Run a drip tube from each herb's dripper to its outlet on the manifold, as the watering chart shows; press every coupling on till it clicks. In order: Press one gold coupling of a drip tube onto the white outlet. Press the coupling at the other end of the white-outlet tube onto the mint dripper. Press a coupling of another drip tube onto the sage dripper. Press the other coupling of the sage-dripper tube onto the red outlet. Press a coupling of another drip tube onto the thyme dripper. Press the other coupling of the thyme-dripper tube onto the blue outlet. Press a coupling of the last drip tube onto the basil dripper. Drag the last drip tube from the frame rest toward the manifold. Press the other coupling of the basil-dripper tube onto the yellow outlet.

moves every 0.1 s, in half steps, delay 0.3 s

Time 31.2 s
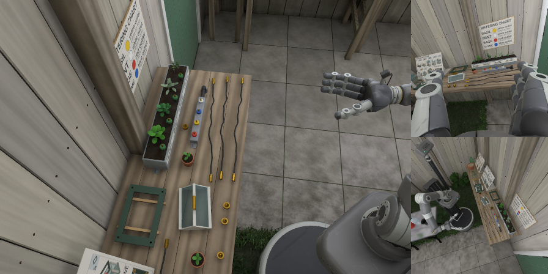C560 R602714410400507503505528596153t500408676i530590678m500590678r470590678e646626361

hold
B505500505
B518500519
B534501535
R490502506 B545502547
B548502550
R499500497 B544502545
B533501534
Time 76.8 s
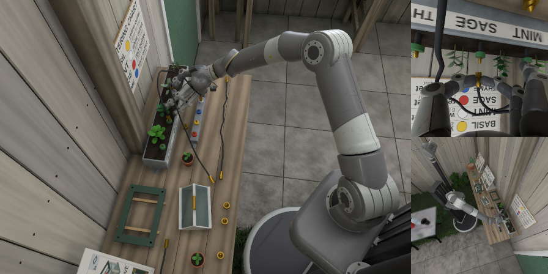C560 R459748449413549498501499400006t500483659i530593677m500512662r470594677e575650400

R498516499t500517489m500474482
R498514499t500519488m500471479
R502512501t500520486m500469476
R500512500t500522485m500466474e503512506
R500518500e505516507
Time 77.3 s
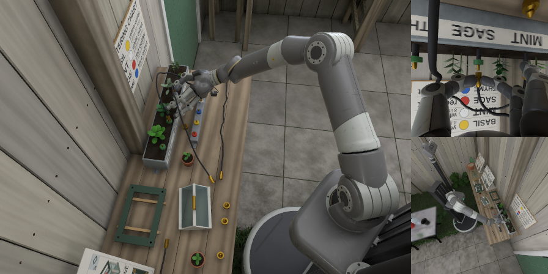C560 R460753449410544498501498400006t500483659i530594676m500512662r470594676e578655403

R501526498e501518507
R501532498e498520508
R501536498e497522510
R501536498e498520508
Re500512504
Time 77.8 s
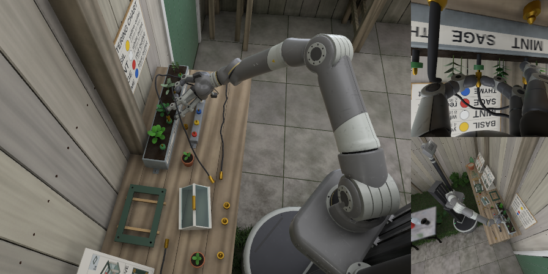C560 R460755449410543499501498400006t500483659i530594676m500512662r470595676e578658405

hold
R501526498498500496500
hold
hold
R501514498i500501500
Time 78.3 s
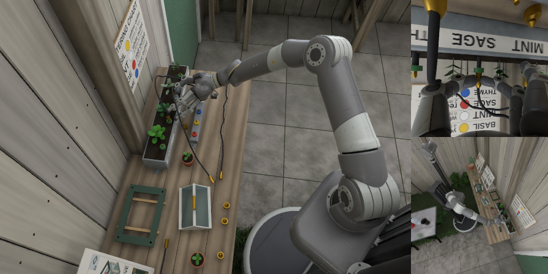C560 R460756449410543499501498400006t500483659i530594676m500512662r470595676e578659405

R501502498t500516489i500508496m500475481r500508496
R501500498t500504496i500520489m500493493r500517491
Rt500496499i500523486m500507498r500523487
Rt500494500i500520487m500509499r500517489
Rt500494500i500513490m500510500r500518486
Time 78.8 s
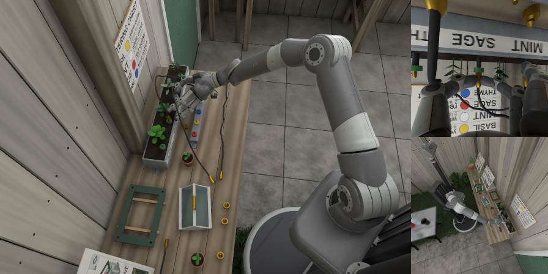C560 R460756449410544498501498400006t500483659i530602672m500511661r470602673e578658405

Rt500495500i500507494m500505500r500518486
Rm500501500r500520483
Rt500498500i500503497r500521482
Ri500504496r500520482
Rr500521481
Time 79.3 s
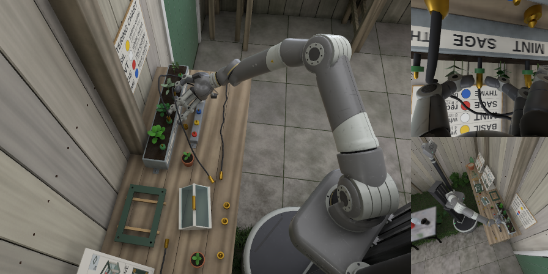C560 R460757450411545500499498400021t500477658i530622660m500521660r470611668e578658405

Rr500522479
Rt500501500i500503497r500523477
Rr500525474
Rr500525473
Rt500501500r500525473
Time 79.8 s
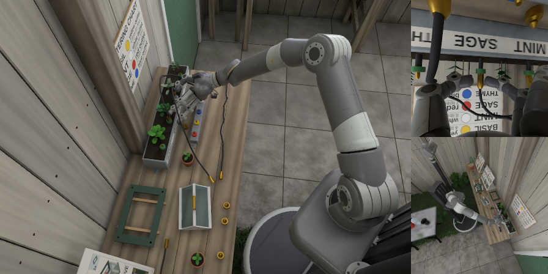C560 R460757450411545501498498400021t500476658i530622660m500520660r470616665e578658405

Rt500501500r500525472
Rt500501500i500503497r500524473
Rt500501500
Rr500523474
Ri500503497r500522475
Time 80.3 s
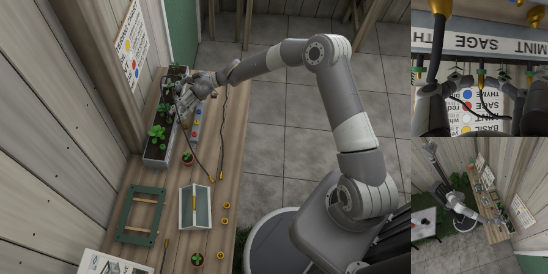C560 R460757450411546501498498400020t500477658i530621660m500520660r470618663e578658404

Rr500521476
R507492488i500503497r500520477
R516488488i500503497r500519477
R533482482i500503497r500519478
R553478475t500501500i500503497r500516480
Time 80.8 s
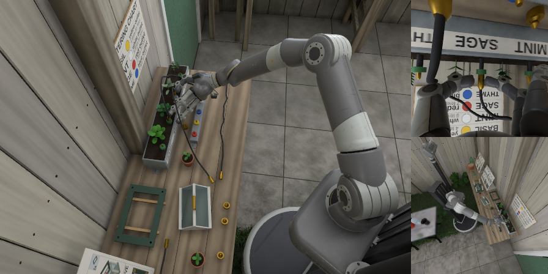C560 R460757450411546501498499400019t500478658i530619662m500520660r470618663e578657404

R561484477i500503497r500500499
R560492475t500499501m500502500r500495505e549476495
R560494475t500497501i500505496r500495506e550480496
R566496478t500497500i500506495m500502500
R571498485r500499500
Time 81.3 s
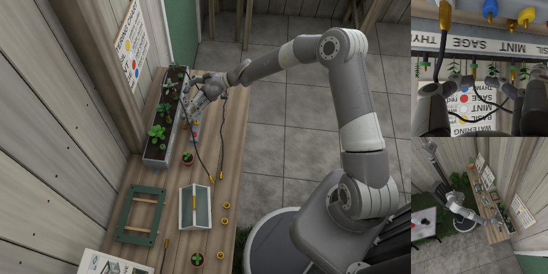C560 R473753444411545499500498400019t500478658i530615665m500520660r470628654e588650403

R577500493i500505496
R583500499i500505496
R587500501i500505496r500501500
R583502496500496500500i500503497
R573502489501492498500
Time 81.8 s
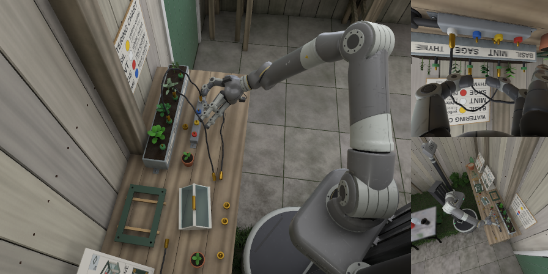C560 R493752441410544499500498400024t500476658i530621660m500522660r470624657e601645400

R559502474503486495500i500502498e528488488
R545504457506480494500e517486487
R533506443507474492500e501482487
R519508430509468489500e487478486
R505508422511464488500
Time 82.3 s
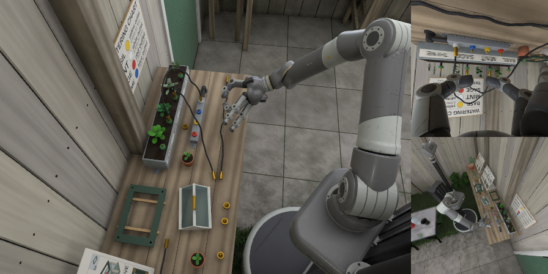C560 R512753435412547492509500400024t500476658i530624657m500522660r470625657e610640396

R496508415509464489500
R488508412509464489500
R481510411510462487500
R478510414511462488500
R475510414511464488500e453482482
